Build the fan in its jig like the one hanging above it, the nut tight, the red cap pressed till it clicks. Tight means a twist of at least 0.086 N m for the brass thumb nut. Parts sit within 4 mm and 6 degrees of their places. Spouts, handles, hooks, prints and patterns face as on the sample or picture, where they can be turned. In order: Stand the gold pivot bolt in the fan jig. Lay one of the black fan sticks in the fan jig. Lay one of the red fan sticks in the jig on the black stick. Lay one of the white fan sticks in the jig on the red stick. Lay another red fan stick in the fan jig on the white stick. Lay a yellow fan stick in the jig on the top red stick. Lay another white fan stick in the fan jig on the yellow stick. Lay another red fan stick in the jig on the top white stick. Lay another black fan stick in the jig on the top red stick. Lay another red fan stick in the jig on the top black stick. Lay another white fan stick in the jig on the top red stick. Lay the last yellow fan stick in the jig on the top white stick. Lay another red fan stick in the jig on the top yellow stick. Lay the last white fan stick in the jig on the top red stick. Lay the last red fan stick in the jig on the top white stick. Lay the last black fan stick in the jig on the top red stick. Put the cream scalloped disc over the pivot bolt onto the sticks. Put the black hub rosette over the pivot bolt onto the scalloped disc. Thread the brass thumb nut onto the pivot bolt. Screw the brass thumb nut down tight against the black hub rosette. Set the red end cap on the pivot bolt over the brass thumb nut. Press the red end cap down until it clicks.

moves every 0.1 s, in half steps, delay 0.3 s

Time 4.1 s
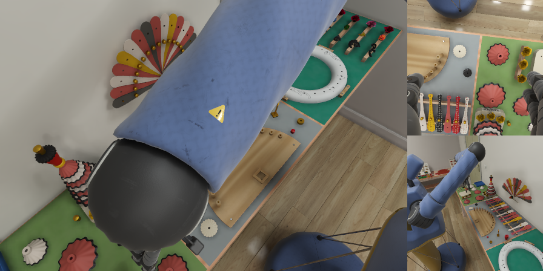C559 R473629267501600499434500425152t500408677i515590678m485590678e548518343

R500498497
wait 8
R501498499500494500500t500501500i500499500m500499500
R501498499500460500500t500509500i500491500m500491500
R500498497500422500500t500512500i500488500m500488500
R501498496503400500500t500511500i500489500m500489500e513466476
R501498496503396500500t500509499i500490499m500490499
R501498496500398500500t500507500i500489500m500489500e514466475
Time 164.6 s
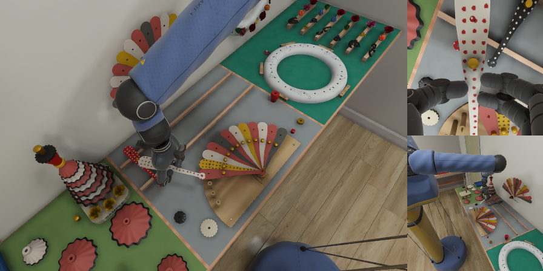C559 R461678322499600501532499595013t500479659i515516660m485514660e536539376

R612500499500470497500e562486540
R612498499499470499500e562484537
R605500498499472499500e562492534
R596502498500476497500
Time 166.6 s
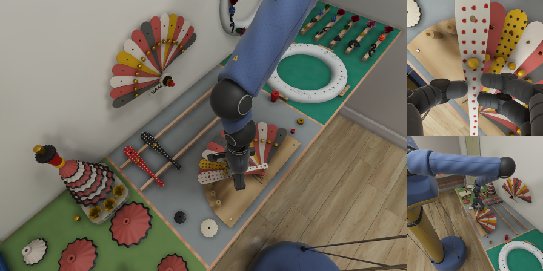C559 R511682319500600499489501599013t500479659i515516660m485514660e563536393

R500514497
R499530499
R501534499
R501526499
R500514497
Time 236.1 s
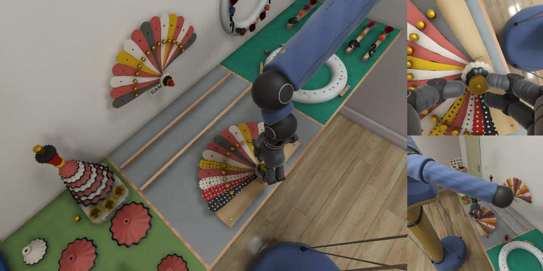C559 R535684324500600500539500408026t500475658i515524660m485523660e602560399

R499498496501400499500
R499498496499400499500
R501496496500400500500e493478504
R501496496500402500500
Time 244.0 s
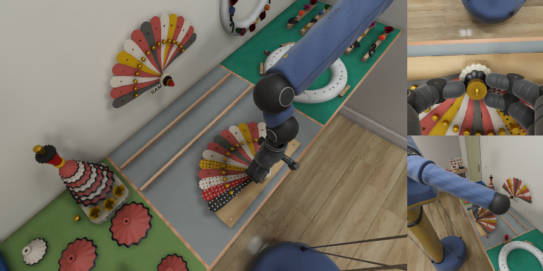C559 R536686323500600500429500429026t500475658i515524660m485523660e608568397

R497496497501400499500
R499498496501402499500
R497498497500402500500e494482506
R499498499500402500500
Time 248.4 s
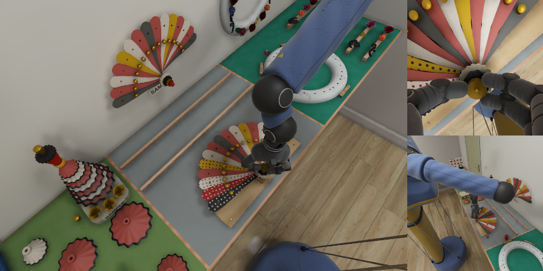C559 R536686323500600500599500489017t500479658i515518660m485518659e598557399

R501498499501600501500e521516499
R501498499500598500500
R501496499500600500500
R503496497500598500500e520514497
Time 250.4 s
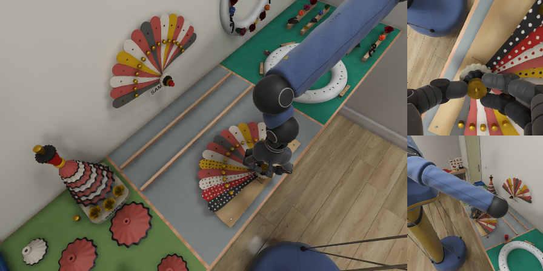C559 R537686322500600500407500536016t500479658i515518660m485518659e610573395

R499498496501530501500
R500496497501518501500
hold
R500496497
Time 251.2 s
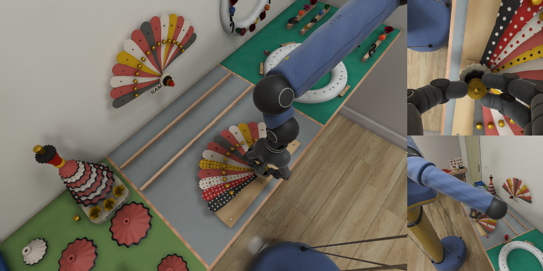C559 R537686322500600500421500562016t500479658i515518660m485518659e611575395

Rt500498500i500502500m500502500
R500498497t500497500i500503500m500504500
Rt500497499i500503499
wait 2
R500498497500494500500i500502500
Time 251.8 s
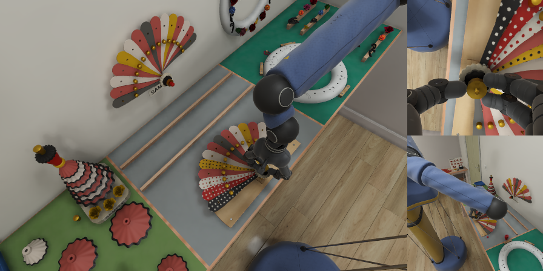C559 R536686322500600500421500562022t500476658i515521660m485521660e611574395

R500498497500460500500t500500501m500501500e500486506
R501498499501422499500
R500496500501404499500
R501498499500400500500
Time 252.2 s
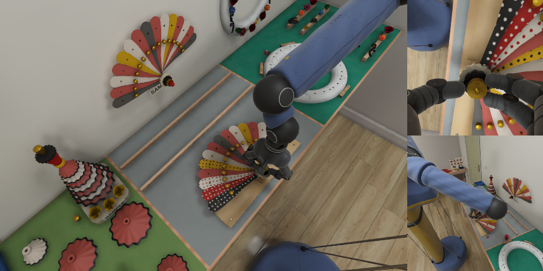C559 R537686322500600500419500558025t500475657i515523660m485523660e611574395

R500496500500400500500
R500496500501400499500e496482507
R499496499501400499500
R499498499501400499500
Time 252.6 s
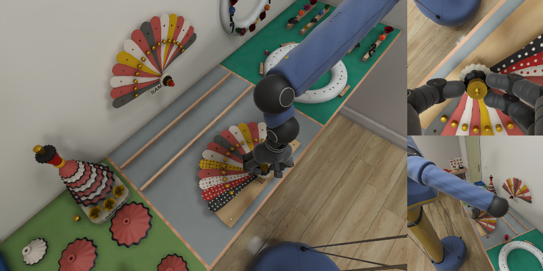C559 R537686322499600500400499493026t500475659i515524660m485523660e610572396

R497498500500400500500e497482506
R499498499499400499500
R499498499500400497500
R497498497501400499500e491484506
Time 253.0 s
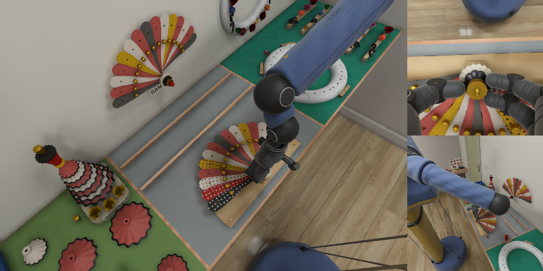C559 R536686323500600500430500428026t500475659i515524660m485523660e608569397

R497496497500398500500
R499496496500398500500
R499498496500400500500e490480504
R499498496500400500500
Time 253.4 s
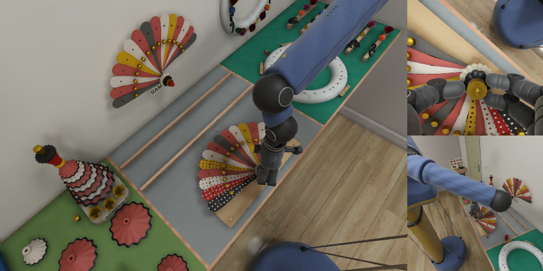C559 R536686323500600500496500400026t500475659i515524660m485523660e605565398

R497496497501400499500
R499498496501400499500
R497496497500400500500e493482504
R499498496500400500500
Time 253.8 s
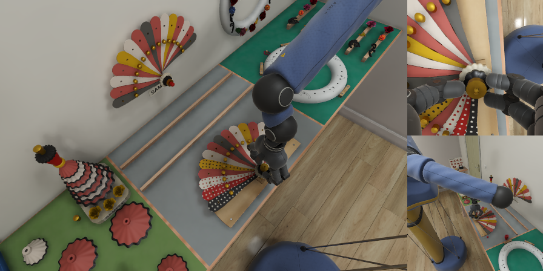C559 R536686323500600499563500422026t500475659i515524660m485523660e602561399

R500498494500400500500
R500498494500398500500e489480503
R501496496501398499500
R501496496501398499500
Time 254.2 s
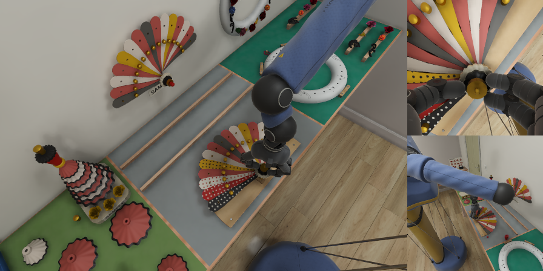C559 R535686322500600500599500484026t500475659i515524660m485523660e599558399

R501498496500400500500e491480503
R501498496500400500500
R503498497501400499500
R501496496501400499500
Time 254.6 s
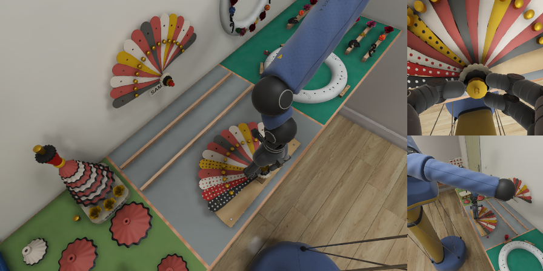C559 R535686322500600500584500554026t500475659i515524660m485523660e595554400

R501498496499400499500e489476503
R503498497499398499500
R501496499500410500500
R503498497500448500500
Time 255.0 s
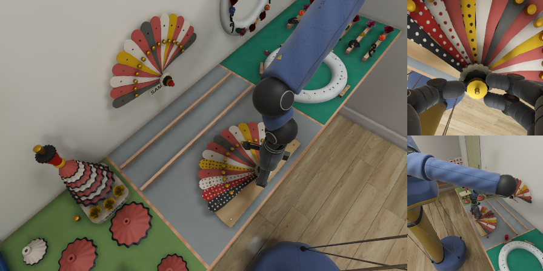C559 R536686322500600500527500596026t500475659i515524660m485523660e592551400

hold
R500498497500498500500
hold
Rt500505500i500496500m500495500
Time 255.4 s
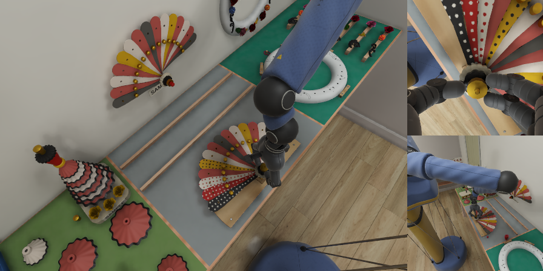C559 R536686322500600500477500597026t500475659i515524660m485523660e589547400

hold
Rt500505500i500496500m500495500
R500496497t500503500i500495500m500495500
R499496499503512500500t500498500i500500501m500499500
R497498497503548500500t500500498i500499499m500498498
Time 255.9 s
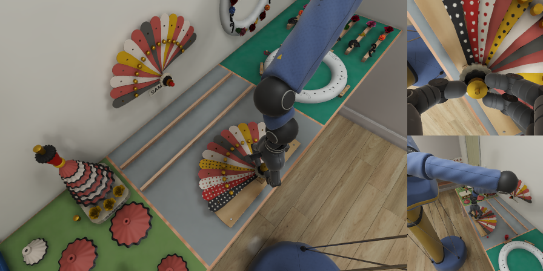C559 R536686322500600500477500597020t500478659i515521660m485520660e589547400

R497498497500584500500t500503497i500498498m500497498
R500498497499598501500t500505497i500497498m500496498e524516502
R500498497500600500500
R499496499500602500500t500505498i500496499m500496498
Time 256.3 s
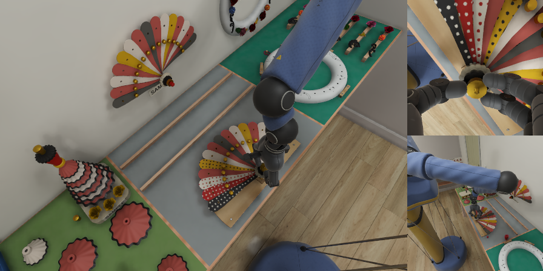C559 R536686322500600501491499600019t500478659i515520660m485519661e589548400

R499496499500602500500
R499498499501602501500
R499498499501600501500m500495498e520516500
R499498499500600500500
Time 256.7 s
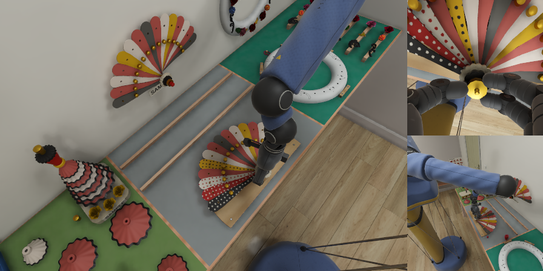C559 R536686322501600500558500581017t500479658i515519659m485518660e593552400

R499496499500600500500
R500496500500600500500
R500498500501602501500e525516500
R501498499501602501500
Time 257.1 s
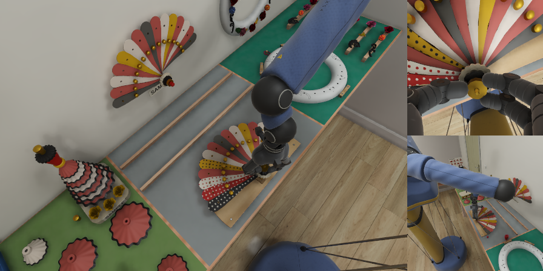C559 R535686322501600500598500521016t500480658i515519660m485518660e596556399

R501496499500600500500
R501498499500602500500e523514500
R501498499500602500500
R501496499501600501500
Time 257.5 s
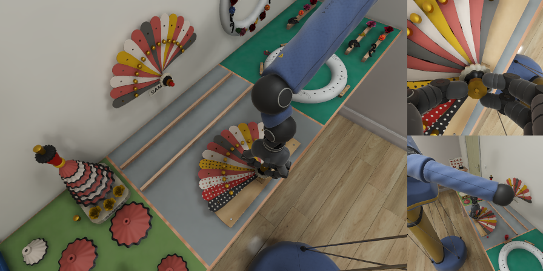C559 R535686323500600500587500451016t500479658i515519660m485518660e600560399

R503496497501600501500e521514499
R503498497500602500500
R501498499500600500500
R503496497500600500500e520512497
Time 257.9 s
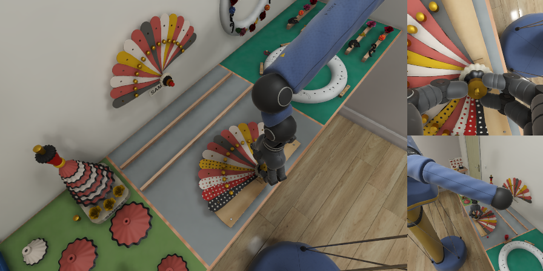C559 R536686323500600499532499405016t500479658i515519660m485518660e604563398

R501498496501594501500
R501498496501568501500
R501498496500544500500
R500496497500534500500
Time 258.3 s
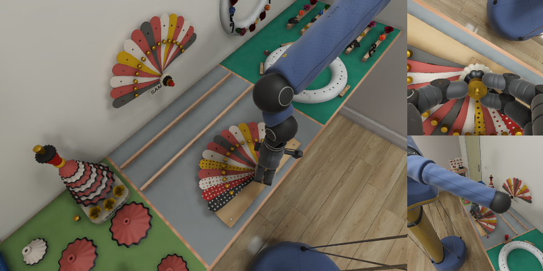C559 R536686323500600499460499408016t500479658i515519660m485518660e607567397

R500496497500532500500
R500498497500532500500e507500501
R500498497500532500500
R500496497501548501500
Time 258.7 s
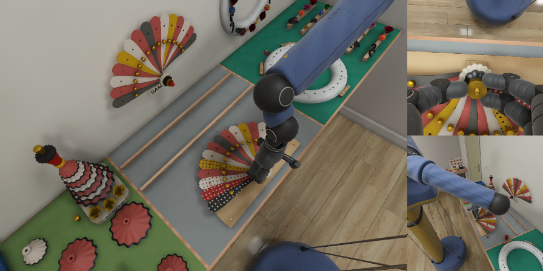C559 R536686323500600500428500431016t500479658i515518660m485518660e608569397

R501496496501574501500
R501498496500592500500e513512496
R503498494500598500500
R500496494500598500500
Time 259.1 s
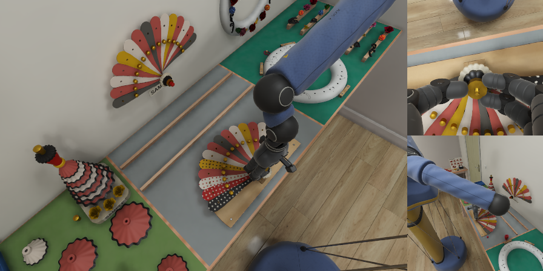C559 R536686323500600500412500453016t500479658i515518660m485518660e609570396

R500498494500596500500e511512497
R499498496500596500500
R499496496501568501500
R500496497501530501500
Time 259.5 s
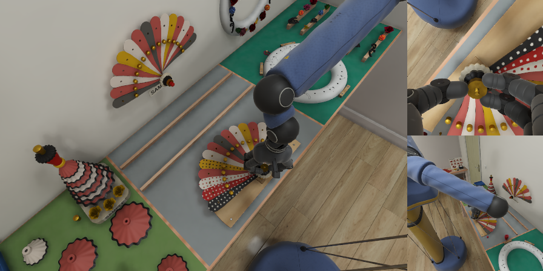C559 R537686322500600500402500519016t500479658i515519660m485518660e610573395

Rt500505499i500496498
R500498497500500500500
Rt500504499
Rt500502499i500498499m500498499
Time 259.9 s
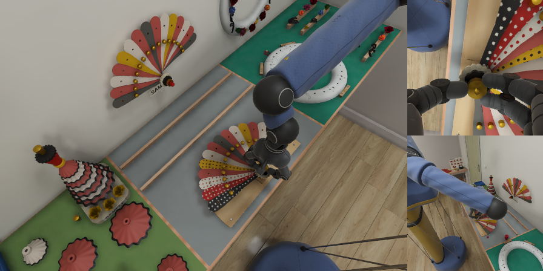C559 R536686322500600500422499562016t500479658i515519660m485518660e611575394

Rt500499499i500501500m500501500
Rt500498499i500502500m500502500
Rt500497500i500503500m500503500
Rt500497500i500503500m500503500
Ri500503500
Rm500502500
Rm500502500
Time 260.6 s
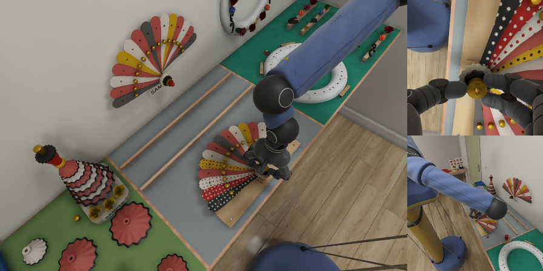C559 R536686322500600500422500562021t500477658i515521660m485520660e611575395

R500496497500472500500
R501496499500432500500e500484506
R500498500501408499500t500500501
R500498500501402499500
R501498499500402500500
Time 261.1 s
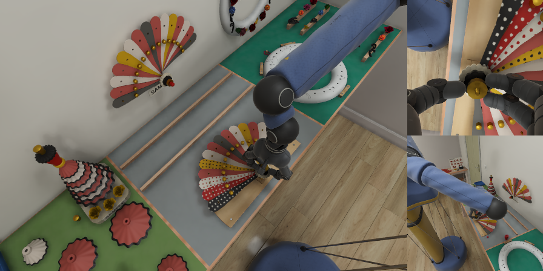C559 R536686322500600500418500557025t500475658i515523660m485523660e611575395

R500496500500402500500e503480509
R500496500500400500500
R497496500501400499500
R499498499501402499500e494484506
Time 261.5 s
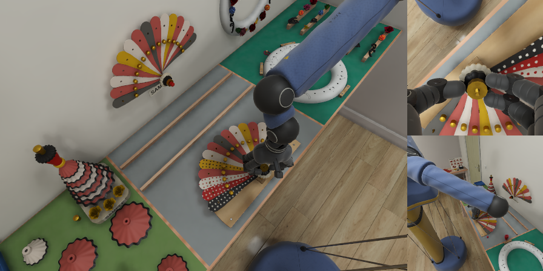C559 R537686322499600500400499492026t500475659i515523660m485523660e610572396

R497498500501400499500
R499498499500400500500
R497498497499400499500e494482506
R497496497501402499500
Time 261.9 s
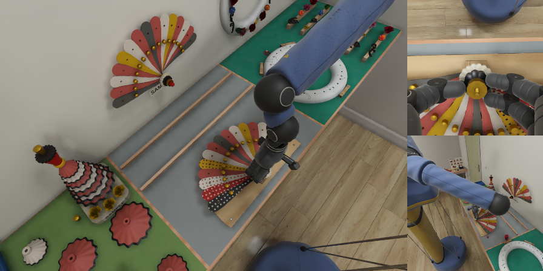C559 R536686323499600500431500428026t500475659i515523660m485523660e608568397

R497496497501402499500
R499498496500400500500e493484504
R499498496500400500500
R499498496500426500500
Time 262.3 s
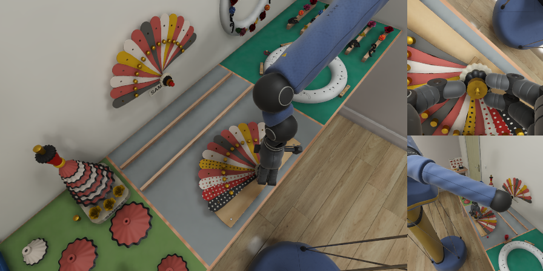C559 R536686323500600500496500400026t500475659i515523660m485523660e605565398

R500498497500466500500
R501498499500492500500
hold
Rt500501500m500499500
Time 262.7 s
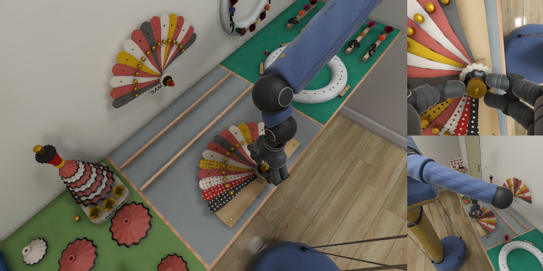C559 R536686323500600499558500419026t500475659i515523660m485523660e603562399

Rt500505500i500495500m500495500
R500496497501500499500
Rt500501500m500495500
Ri500500499m500499499
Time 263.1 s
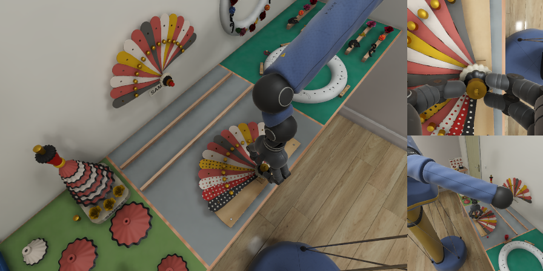C559 R536686323500600499561499421025t500476659i515523660m485523660e603562399

R500498497501526501500t500502498i500499499m500498499
R501498499501566501500t500505497i500498499m500497498e513506499
R501498499500594500500t500506497i500496499
R501498499500602500500
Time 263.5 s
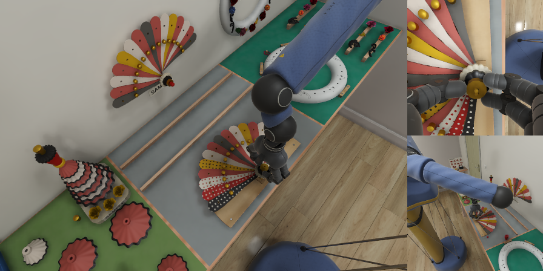C559 R536686323500600500560500420021t500477659i515520660m485520660e602562399

R503496497500602500500i500496498m500495498
R503496497500602500500e518512499
R501498496500586500500
R500496497501558501500t500505498i500496499
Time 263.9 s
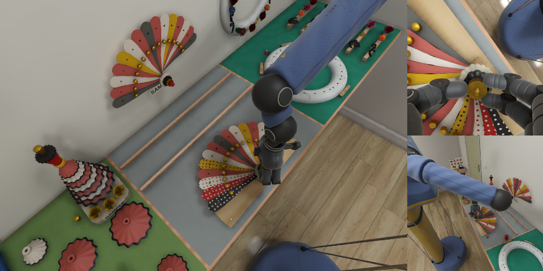C559 R536686323500600500499500400018t500479658i515520660m485520660e604564398

R500496497501540501500
R500496497500534500500
R500498497500532500500
R501498496500532500500
